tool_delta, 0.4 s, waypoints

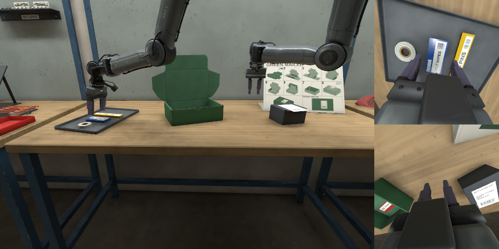R 350 196 1036, 0 100 0, 98 0 -22, 33. L -461 262 959, -20 98 5, 27 0 96, 75. Base. Camera 323, -1 34 94, 100 2 0

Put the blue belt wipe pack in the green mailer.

R500500499 L492501538499500501500 B500500500
